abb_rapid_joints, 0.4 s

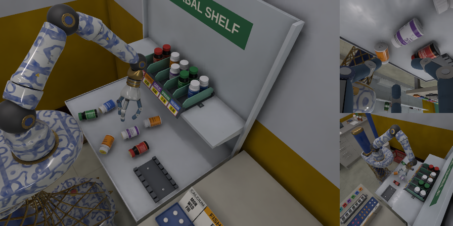R joints -29 49 -30 99 11 65 75, 428 3 885, -45 -23 -87, 22 -97 14, 59, tips 0 -38 147, 32 19 147, -32 18 147. Torso joints 569. Base. Camera 142 -658 1728, 42 50 -76, 81 -59 5
MoveAbsJ [-29.1,49.2,-30.0,98.9,11.4,65.3,74.8], vmax, fine, tool0;
g_MoveTo 58.7;
Set_thumb [0.0,-37.7,147.1];
Set_index [32.5,18.8,146.9];
Set_middle [-32.0,18.3,146.8];
Set_torso [568.9];
Set_base [0.0,0.0,0.0];

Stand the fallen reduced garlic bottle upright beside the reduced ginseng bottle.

MoveAbsJ [-17.8,54.5,-30.0,99.7,27.9,66.5,86.5], vmax, fine, tool0;
g_MoveTo 58.6;
Set_index [32.5,18.9,146.9];
Set_middle [-31.8,18.2,146.8];
Set_base [0.2,0.1,0.0];
